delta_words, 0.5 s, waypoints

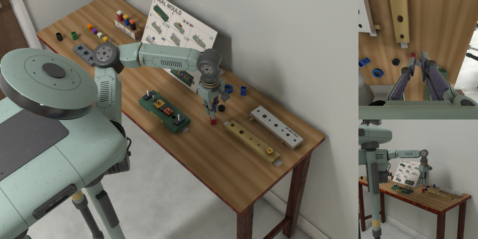R 4 1322 1153, 0 100 1, -75 1 -66, 14. Base. Camera 1437, -7 76 64, 100 9 0

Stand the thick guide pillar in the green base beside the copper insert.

R left 136 up 13 away 47 tipaway 0 close 14 B500500500
